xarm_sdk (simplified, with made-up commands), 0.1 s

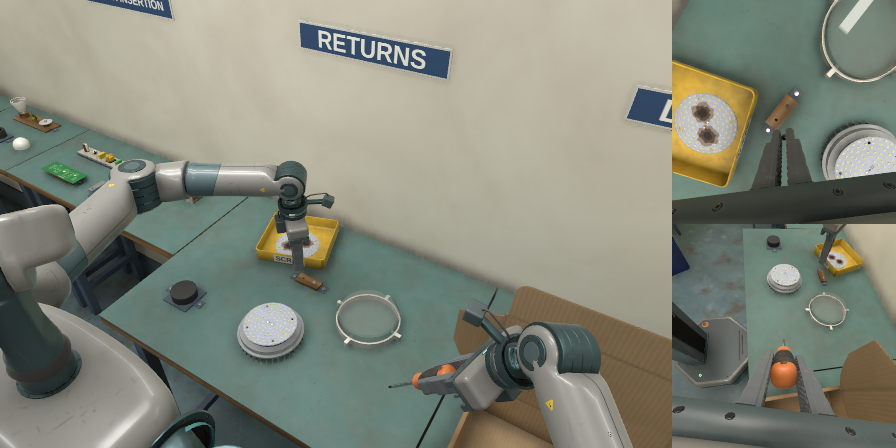R 421 -349 272, 15 56 -82, 97 -26 0, 32. L 676 120 81, 1 0 -100, -69 -72 -1, 8. Base. Camera -49 -470 968, 65 42 -63, 54 -84 -1
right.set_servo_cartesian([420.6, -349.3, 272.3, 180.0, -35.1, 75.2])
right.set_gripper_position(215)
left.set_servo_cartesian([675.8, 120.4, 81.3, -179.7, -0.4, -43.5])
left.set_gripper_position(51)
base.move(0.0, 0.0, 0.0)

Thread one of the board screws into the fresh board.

right.set_servo_cartesian([420.7, -349.1, 272.4, 179.9, -35.0, 75.3])
right.set_gripper_position(0)
left.set_servo_cartesian([627.6, 120.6, 88.5, -180.1, 0.1, -17.5])
left.set_gripper_position(2)
